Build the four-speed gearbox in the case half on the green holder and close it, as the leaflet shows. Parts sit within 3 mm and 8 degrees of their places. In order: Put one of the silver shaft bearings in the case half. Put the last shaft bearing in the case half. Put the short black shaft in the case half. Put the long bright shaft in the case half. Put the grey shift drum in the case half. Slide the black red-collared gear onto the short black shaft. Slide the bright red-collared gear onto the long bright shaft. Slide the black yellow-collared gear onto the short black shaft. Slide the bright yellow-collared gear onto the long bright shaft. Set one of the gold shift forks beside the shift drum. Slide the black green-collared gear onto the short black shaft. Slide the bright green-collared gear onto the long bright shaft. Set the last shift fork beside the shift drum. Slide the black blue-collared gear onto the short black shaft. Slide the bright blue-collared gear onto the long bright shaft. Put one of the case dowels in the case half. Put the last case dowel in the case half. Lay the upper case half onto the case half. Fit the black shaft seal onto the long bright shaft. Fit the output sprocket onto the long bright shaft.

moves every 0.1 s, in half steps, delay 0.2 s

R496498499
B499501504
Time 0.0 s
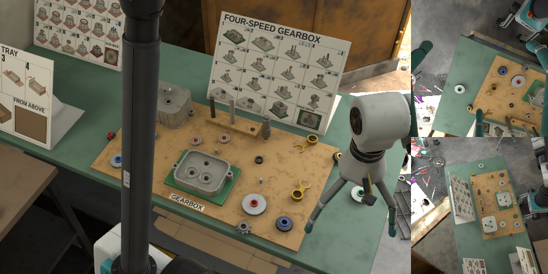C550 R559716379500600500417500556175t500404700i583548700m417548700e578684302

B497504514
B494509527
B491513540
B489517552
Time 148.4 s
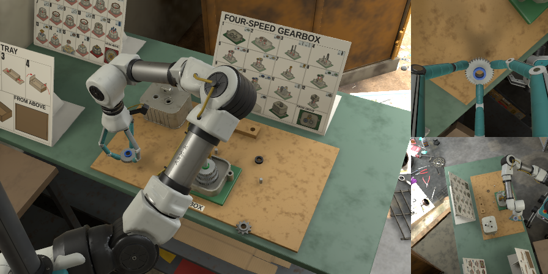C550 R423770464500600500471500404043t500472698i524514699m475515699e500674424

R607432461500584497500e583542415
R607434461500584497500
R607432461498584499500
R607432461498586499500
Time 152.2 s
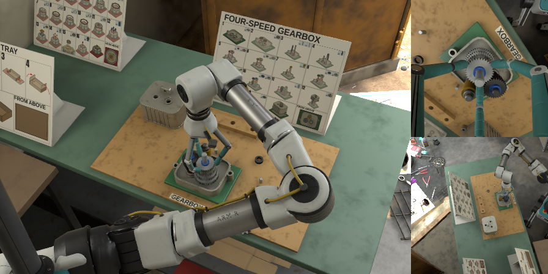C550 R480758446501600500401501511048t500469699i526516699m473516699e535697376

R590496494500498500500t500498500m497501500
R612520494500496500500t500498501
R624538494i501500500e501504433
R627548493500496500500
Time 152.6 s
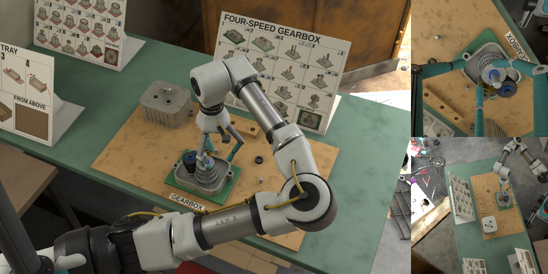C550 R491755446500600500401500511055t500467699i529517699m470517699e535695370

R620554493
R609558494
R576558495501498498500
R545552496
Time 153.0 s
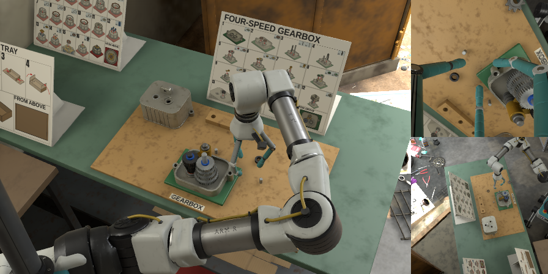C550 R511764445499600500400499508056t500465700i530517699m470517699e534695360

R518534497
hold
hold
hold
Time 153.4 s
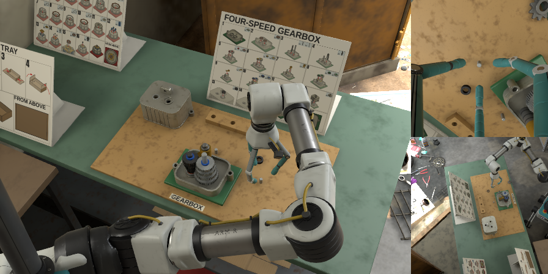C550 R519772445500600500400500508056t500465700i530517699m470517699e534696356

R497498497
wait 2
R500512497t500503500i498499500m502499500
R500528497t500508500i493496500m507496500
R500542497t500501500i499500500m502499500e506514508
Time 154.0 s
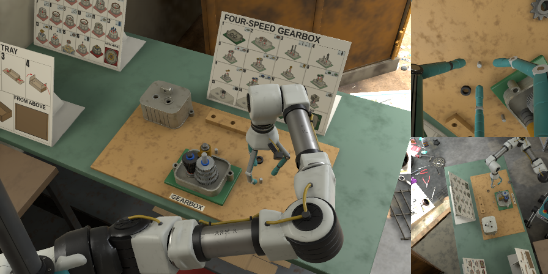C550 R519772445500600500400500508056t500465700i530517699m470517699e534696356

R500544497t500506499i492496499m508495499e506516508
R498530496t500503500i499500500m502499500
Rt500505500i497498500m504498500
Rt500500501i501500501m500500501
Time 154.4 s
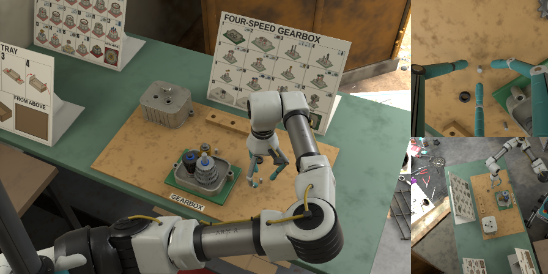C550 R519778445500600500400500508046t500470699i526515699m475515699e535697357

Rt500507498i491494498m510494498
R498498499t500502500i499500500m501499500
Rt500503500i498499500m503498500
Rt500499501
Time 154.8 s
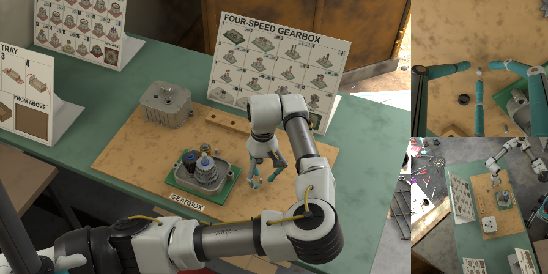C550 R519780445500600500400500508030t500477699i519511698m482510699e535697357

Rt500506501i494497501m506497501
R500496500t500511500i491495500m510495500
Rt500512500i491494500m509495500
Rt500506500i496497500m505497500
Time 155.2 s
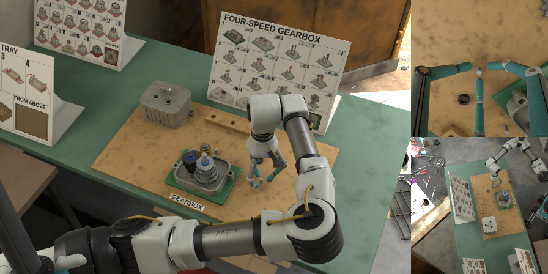C550 R519781445500600500400500508025t500481700i517510699m485509700e535697357

Rt500503500i497498500m502499500
Rt500502499m502499499
Rt500507498i493496498m508495497
Rt500509497i490494496m511493496
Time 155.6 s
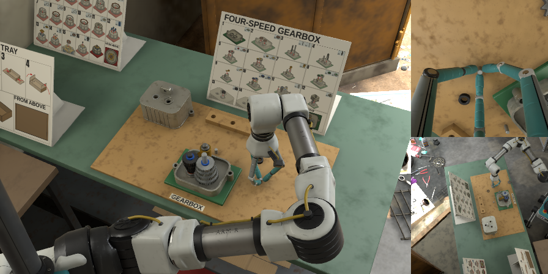C550 R519780445500600500400500508009t500490700i510506699m491505700e535697357

Rm510494496
R497490497
R494478498t500506498i491495497m508495497
R480464499500498500500
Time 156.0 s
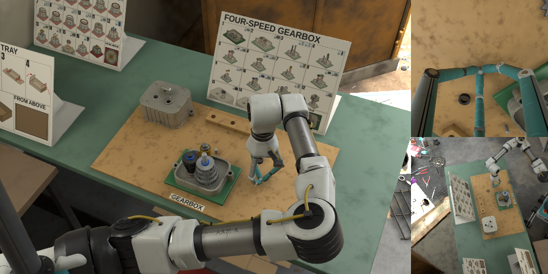C550 R519780445500600500400500508005t500492699i510505699m493504699e535697357

R457452501500494500500m507496497
R431446505500488500500i492496497
R410446509500482500500e505510541
R406452508500480500500t500505498i493496497e507516548
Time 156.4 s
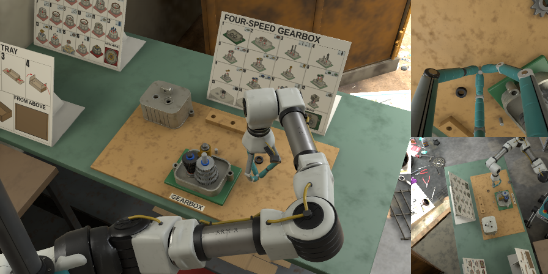C550 R516775446500600500400500506005t500492699i509505699m493504699e535697357

R414462507500482500500
R434478505500488500500
R456498503t500506498i491495496m508496497
R476510501t500507498m509495497
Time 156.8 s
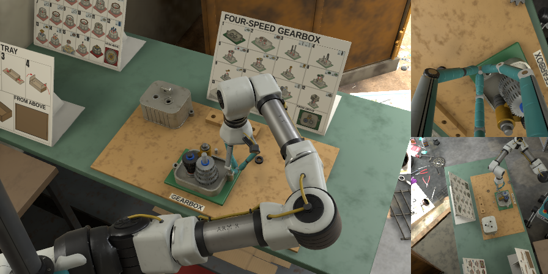C550 R501768447501600500400501495005t500491699i510505699m493504699e536698364

Ri490494496m509495496
hold
hold
hold
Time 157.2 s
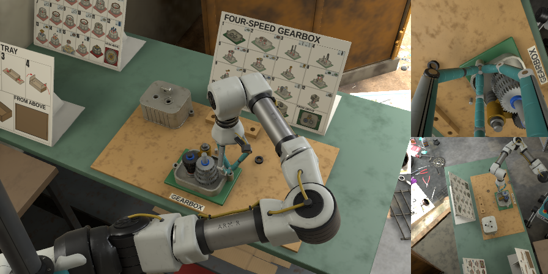C550 R497769447501600500400501494005t500492699i509505699m493504699e536699367

R498502499
R500506500
R500510500
R498512499
R498512499
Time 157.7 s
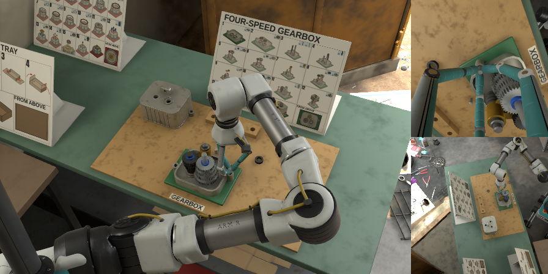C550 R497769448500600500400500494005t500492699i509505699m493504699e536699367

R497510497
R498506499
hold
hold
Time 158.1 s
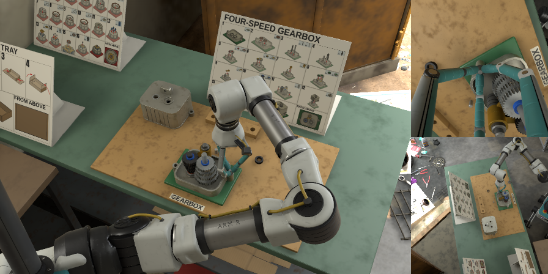C550 R497772448500600500400500494005t500492699i509505699m493504699e536699367

hold
hold
Rt500505498i493496497m506497497
Rt500502499i498499499m502499499
Rt500499500i501500500m499500500
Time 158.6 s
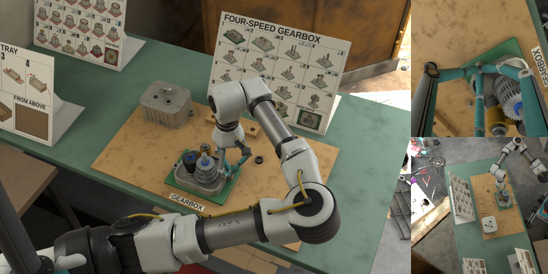C550 R497773448500600500400500494005t500492699i509505699m493504699e536699367

Rt500498500i501500500m499500500
Rt500498500i501501500m498501500
Rt500498500i502501500m498501500
Rt500494500i505503500m495503500
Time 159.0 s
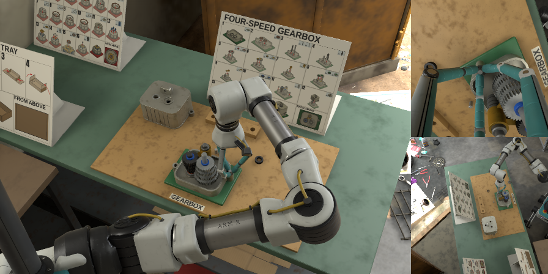C550 R497773448500600500400500494008t500490699i511506699m492505699e536699367

Rt500493500i505503500m493504500
Rt500494500i503502500
hold
R497494497
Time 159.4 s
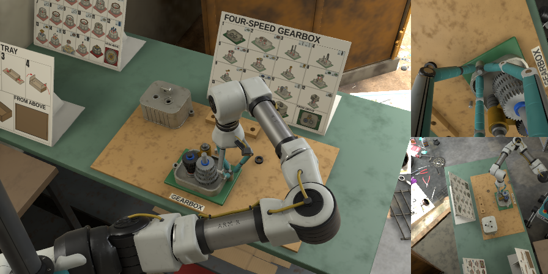C550 R497773448500600500400500494016t500486699i514508699m488507699e536699367

R497478497
R496460502500498500500
R490438518500490500500e503516531
R485428534500478500500
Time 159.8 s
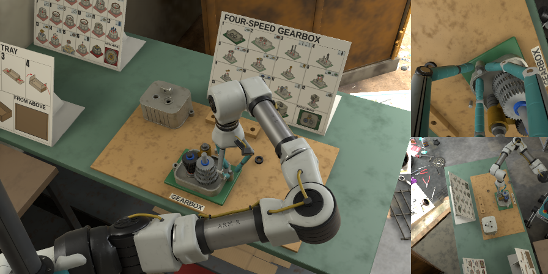C550 R497772448500600500400500494024t500481699i516509699m484510699e536699367

R478434549500456500500
R475448555500436500500e498528584
R476464551498430499500e493510575
R479476545500432500500e489492558
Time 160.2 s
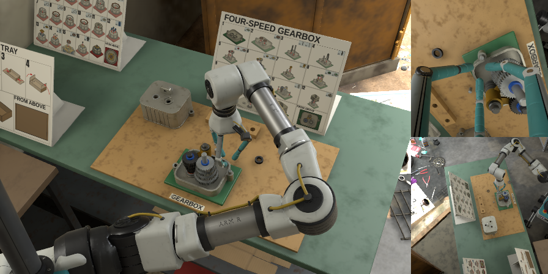C550 R495762453500600500402500482024t500481699i516509699m484510699e536702375

R479484545500432500500e485476547
R476490548500426500500e480456540
R474502554501420498500e476456545
R474516556501420498500e479476550
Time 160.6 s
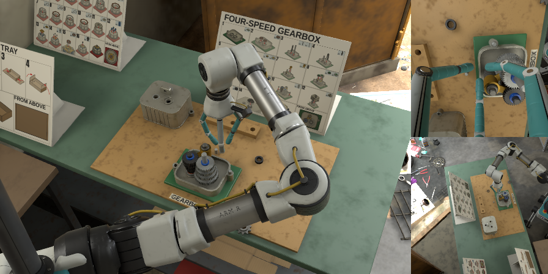C550 R492757461500600499416500446024t500481699i516509699m484510699e535702385

R476546551502442501500
R481572542502468501500
R488578527
R494566513
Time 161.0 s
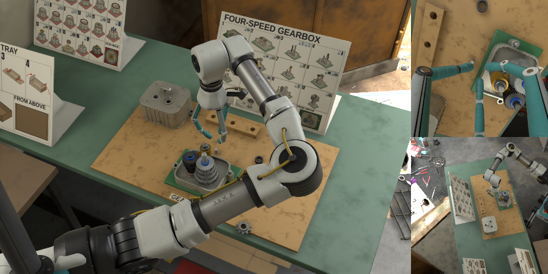C550 R488760470501600499446500416024t500481699i516509699m484510699e531696393

R496542502
hold
hold
hold
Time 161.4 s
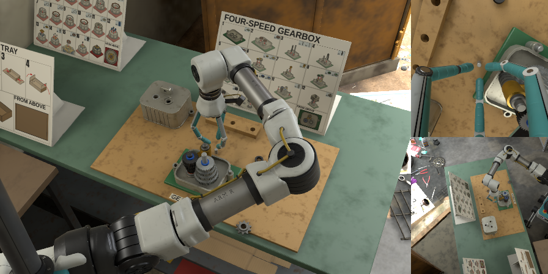C550 R487772474501600499451500413024t500481699i516509699m484510699e531701397

hold
R498514499
R500528497
R500540497
